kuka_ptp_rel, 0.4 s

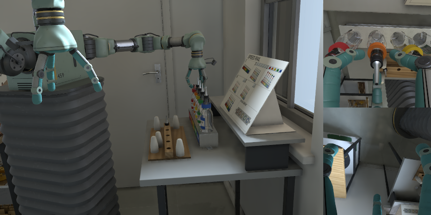R joints -14 134 15 116 -76 83 97, 377 -358 400, 0 0 -100, 0 100 0, 142, tips 0 -82 147, 71 41 147, -71 41 147. L joints 86 66 -84 72 -129 112 -68, 500 537 230, 0 0 -100, 80 -61 0, 51, tips 0 34 147, 29 -17 147, -29 -16 146. Torso joints 446. Base. Camera 828 -875 516, -35 90 -27, 94 34 -7

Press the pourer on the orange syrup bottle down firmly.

L: PTP_REL {A1 -1.65, A2 -0.07, A3 0.43, A4 -0.05, A5 0.58, A6 -1.76, A7 0.89}
L: GRIP(53.7)
